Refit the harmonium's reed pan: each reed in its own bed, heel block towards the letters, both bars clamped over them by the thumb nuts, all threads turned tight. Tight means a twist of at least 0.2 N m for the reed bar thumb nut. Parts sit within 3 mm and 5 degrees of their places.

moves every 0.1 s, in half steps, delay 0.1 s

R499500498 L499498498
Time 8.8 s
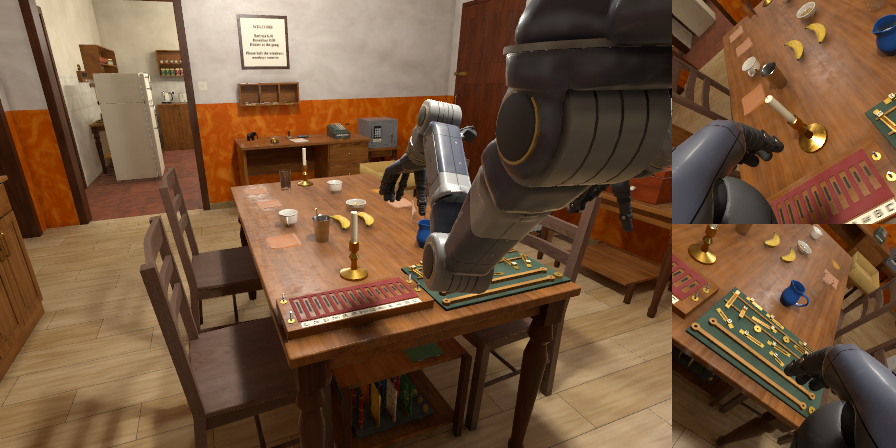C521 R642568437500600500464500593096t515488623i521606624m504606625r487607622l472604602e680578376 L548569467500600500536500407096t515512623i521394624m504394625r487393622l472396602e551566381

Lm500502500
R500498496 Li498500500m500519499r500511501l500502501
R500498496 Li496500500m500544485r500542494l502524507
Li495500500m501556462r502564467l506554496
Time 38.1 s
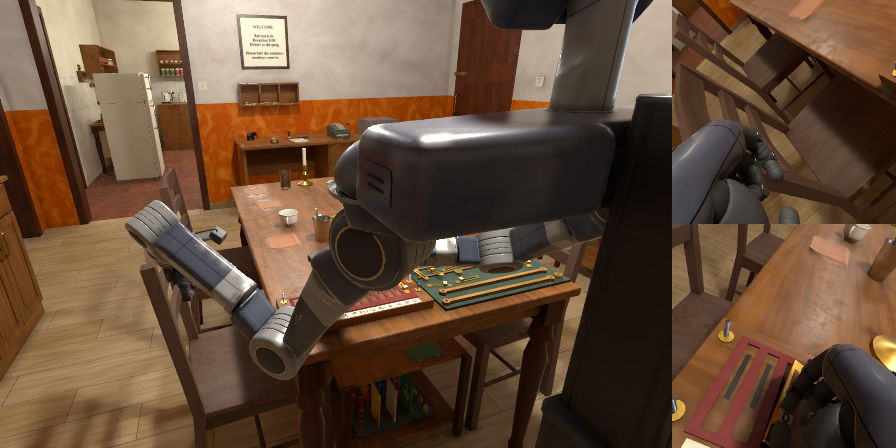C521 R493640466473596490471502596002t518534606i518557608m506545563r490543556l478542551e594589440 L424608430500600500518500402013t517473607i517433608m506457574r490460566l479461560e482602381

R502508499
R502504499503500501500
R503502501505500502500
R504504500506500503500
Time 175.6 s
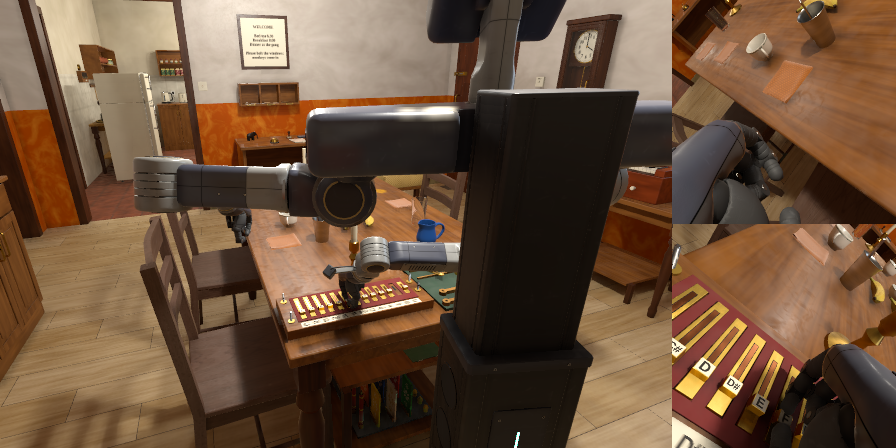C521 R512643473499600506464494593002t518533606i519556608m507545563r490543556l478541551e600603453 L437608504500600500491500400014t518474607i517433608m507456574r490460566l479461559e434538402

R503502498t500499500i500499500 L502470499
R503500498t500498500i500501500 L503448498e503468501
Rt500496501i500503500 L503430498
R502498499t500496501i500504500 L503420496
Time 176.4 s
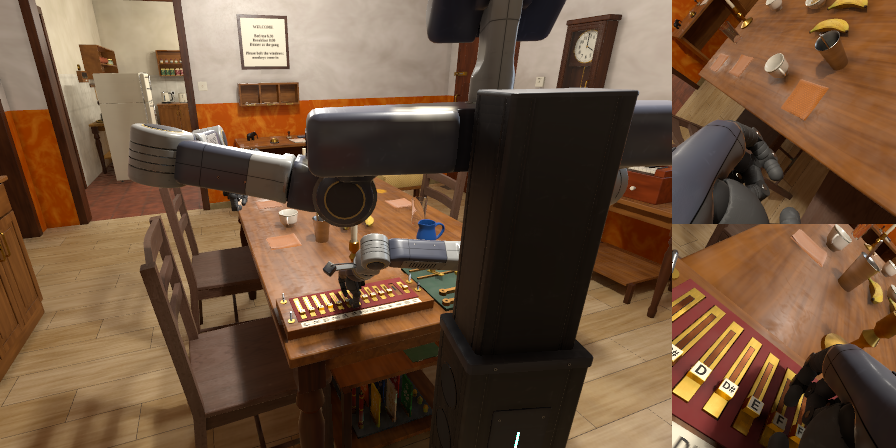C521 R512639473499600505464495593016t517524606i518566608m507544568r490540559l479539554e600602455 L437580504500600500491500400014t518474607i517433608m507456574r490460566l479461559e436525400

R535446510t500503500m499500505r500500503l500500503 L502464499e499504503
R568454519497502499500m500499505r500500502 L502482499e500498504
R597466526r500500502l501500502 L503492498e499500507
R615474530497502499500r500500502 Le499502503
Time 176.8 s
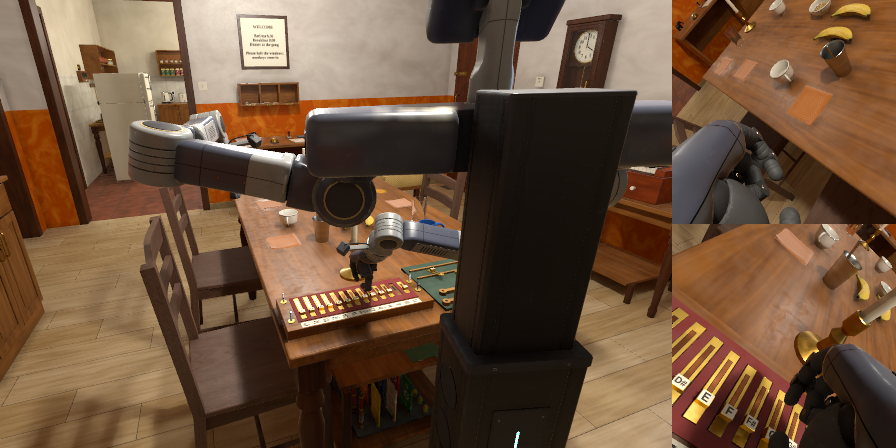C521 R526629478499600503465497594013t517527606i518567608m506543574r490540563l478539557e611604454 L437575504500600500491500400014t518474607i517433608m507456574r490460566l479461559e436525400

R624480534499504498500r500500502l501500502
R627482535499504498500r500500502l500500502e589522441
R626482533499504498500r500500502e584516437
R626482533e576508435
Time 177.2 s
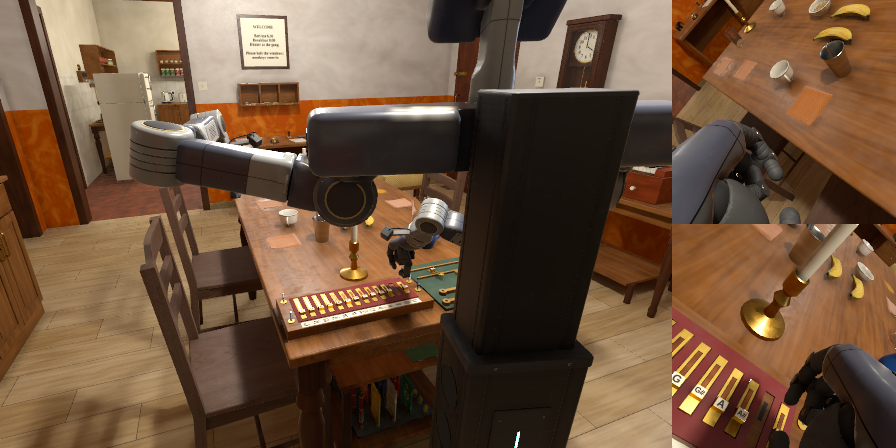C521 R554625486499600502468498595013t517527606i518567608m507543574r490540565l479539559e631609441 L437575504500600500491500400014t518474607i517433608m507456574r490460566l479461559e436525400

R627482535499502498500e568502437
R628482536499504498500e563496444
R627484535500504500500e560488451
R627482535500504500500e558482456
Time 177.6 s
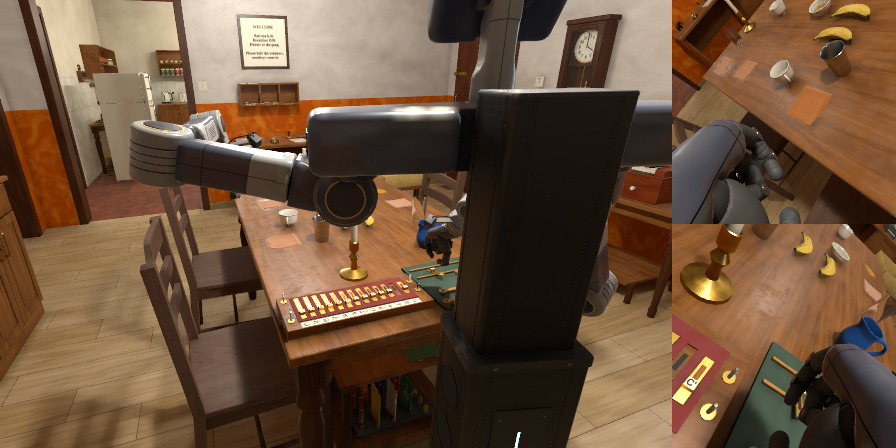C521 R581621494499600502470498595013t517527606i518567608m507543574r490540566l478539559e646608428 L437575504500600500491500400014t518474607i517433608m507456574r490460566l479461559e435525400

R627482535499504498500
R628482536499504498500
R628482536500504500500
R627480535500504500500e547470481
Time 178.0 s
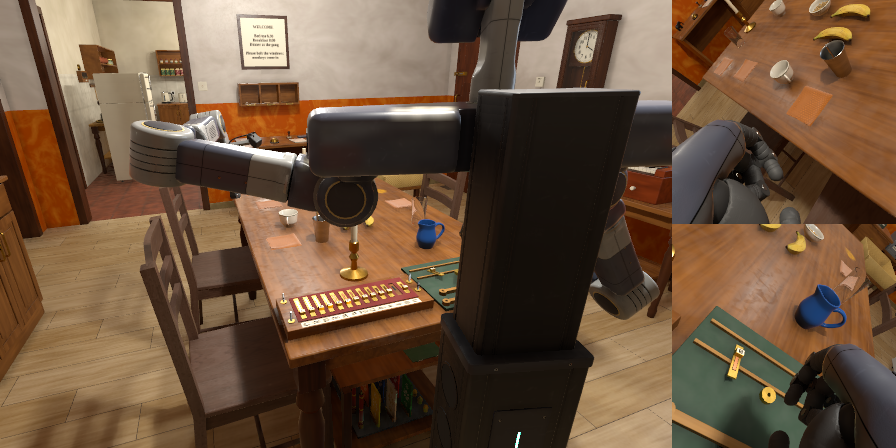C521 R610617502500600501473499596013t517527606i518567608m507543574r490540566l478539559e656603420 L437575504500600500491500400014t518474607i517433608m507456574r490460566l479461559e435525400

R626480533500504500500e546466488
R626482533500504500500e542466493
R627482535e538464499
R627482535500504500500e535462506
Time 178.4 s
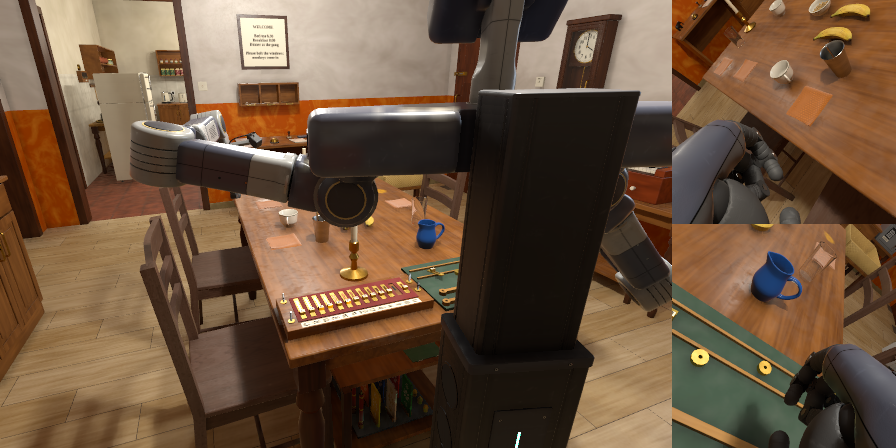C521 R638613510500600501475499597013t517527606i518567608m507543574r490540566l478539559e666596418 L437575504500600500491500400014t518474607i517433608m507456574r490460566l479461559e436525400

R624482534e534460511
R619482532499504498500
R609482531
R581486521500502500500
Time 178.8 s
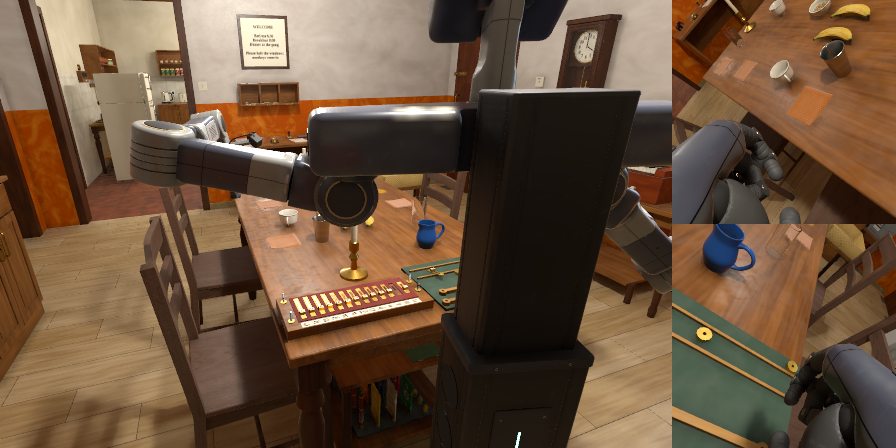C521 R664609518500600500477500597013t517527606i518567608m507543574r490540566l478539559e673587422 L437575504500600500491500400014t518474607i517433608m507456574r490460566l479461559e435525400

R552492512
R525496504502502499500
R507498501
hold
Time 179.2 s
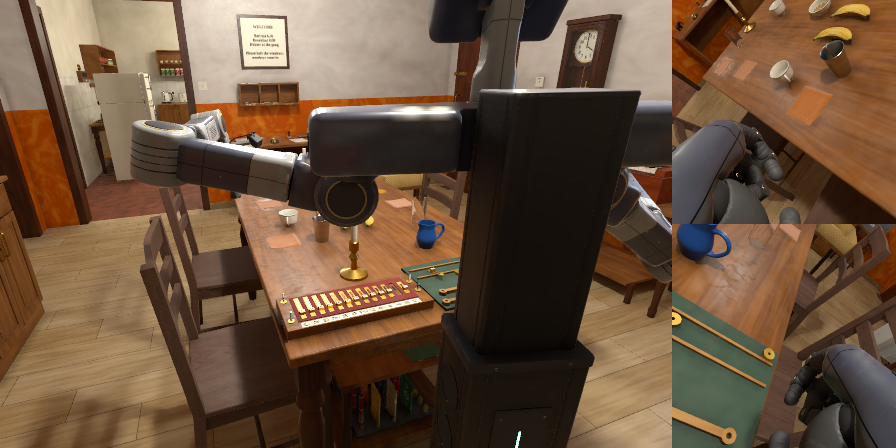C521 R672608520500600500478500598013t517527606i518567608m507543574r490540566l478539559e674585423 L437575504500600500491500400014t518474607i517433608m507456574r490460566l479461559e436525400

hold
hold
hold
R498500497
L499500498
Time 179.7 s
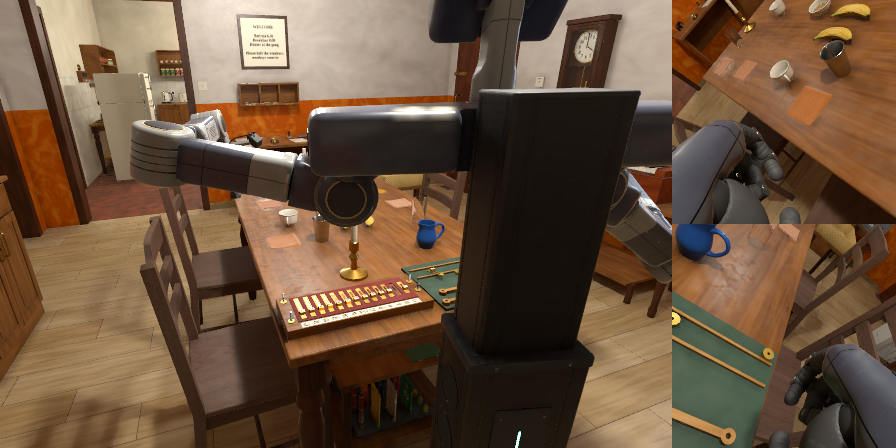C521 R671608520500600500479500598013t517527606i518567608m507543574r490540566l478539559e674585423 L437575504500600500491500400014t518474607i517433608m507456574r490460566l479461559e435525400

R498500497
L499498498
hold
hold
hold
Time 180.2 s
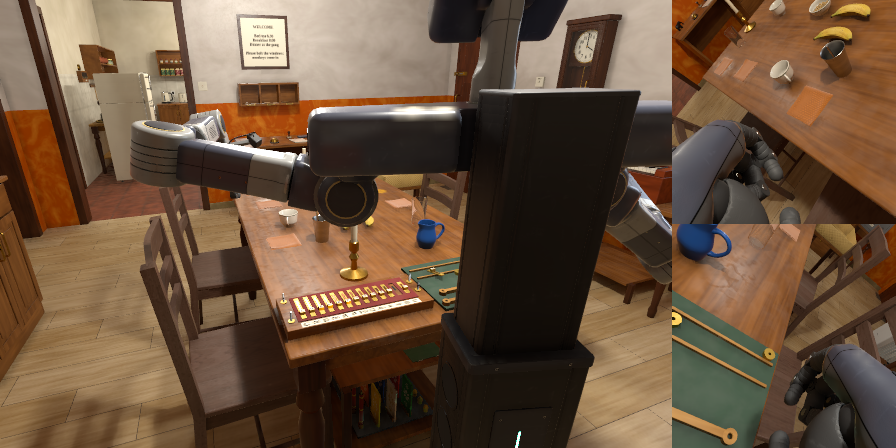C521 R671608520500600500479500598013t517527606i518567608m507543574r490540566l478539559e674585423 L437575504500600500491500400014t518474607i517433608m507456574r490460566l479461559e435525400

L505500502498498501500
L512502509497500499500e498506517
L521504518497502499500e497512527
L531506524495500498500e498510538
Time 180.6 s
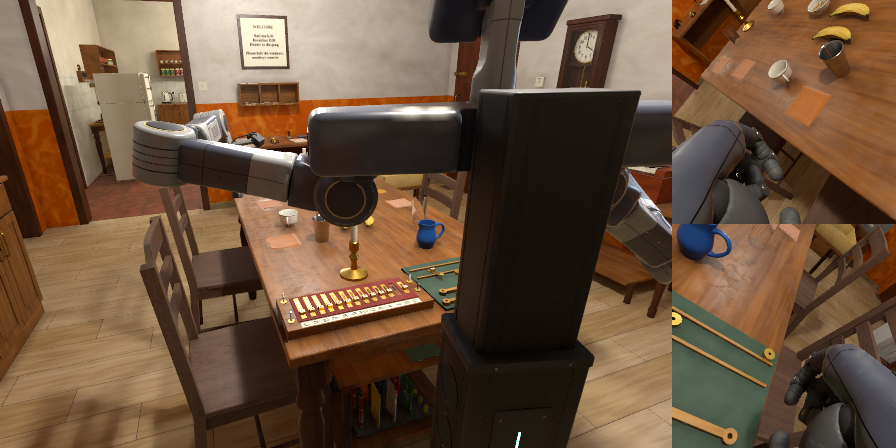C521 R671608520500600500479500598013t517527606i518567608m507543574r490540566l478539559e674585423 L439576506500600498491498400014t518474607i517433608m507456574r490460566l479461559e435526404

L540506530495500498500e498516547
L549508539495500498500e502514556
L560510542492498498500e506514568
L568512544490498499500e509524573
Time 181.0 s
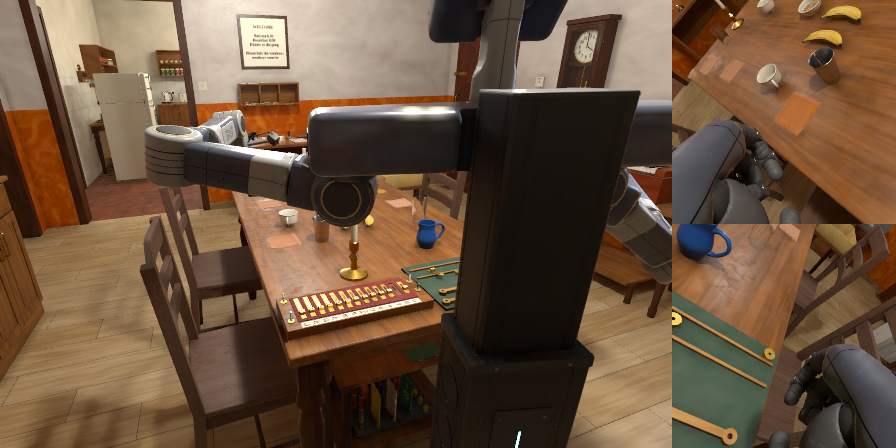C521 R671608520500600500479500598013t517527606i518567608m507543574r490540566l478539559e674585423 L450578515502600493492493401014t518474607i517433608m507456574r490460566l479461559e436529415

L577512548491498500500e515524581
L587514550491496500500e523522586
L594514550491494500500e530524586
L602516548492492502500e539528590
